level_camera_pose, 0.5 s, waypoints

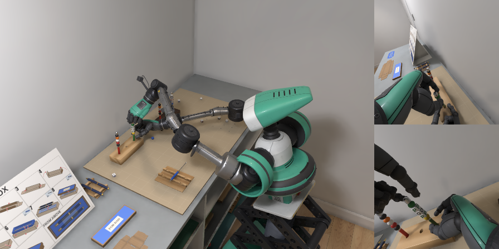R -256 1017 1321, -71 38 -60, -65 -1 76, 11, tips 15 28 125, 15 65 125, 6 44 74, -9 40 65, -22 39 59. L -261 920 1310, -32 92 24, 60 0 80, 9, tips 14 -29 124, 15 -63 125, 7 -43 68, -10 -42 61, -22 -40 55. Base. Camera 1092, 0 58 81, 100 -1 0
R436754580429538440435499576011t500500500i500500500m500500500r500500500l500500500 L435730578468592524560500580009t500500500i500500500m500500500r500500500l500500500 B500500500

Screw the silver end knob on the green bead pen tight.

R435754579430538440435500576011m500500499 Lt500499500i499500499r500499499 B500500499
